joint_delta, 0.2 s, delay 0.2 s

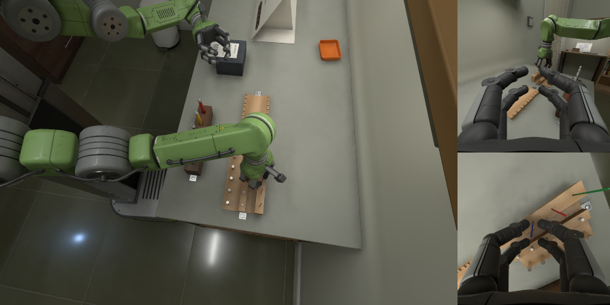R joints -12 18 33 44 139 109 -75, 610 -114 61, 11 -8 -99, -62 -79 0, 12, tips 19 -14 146, 18 14 146, -18 14 146, -18 -14 146. L joints 45 -16 60 31 135 -133 34, 476 251 190, 49 -87 0, -87 -49 0, 18, tips 18 17 147, 18 -17 147, -18 -17 147, -18 17 146. Torso joints 774. Base. Camera 561 -295 716, -7 37 -93, 100 6 -5

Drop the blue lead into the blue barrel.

R500500500500500500500489t500506500i500493500m500493500r500507500 L500500500500500500500499t500500500i500500500m500500500r500500500 B500500500
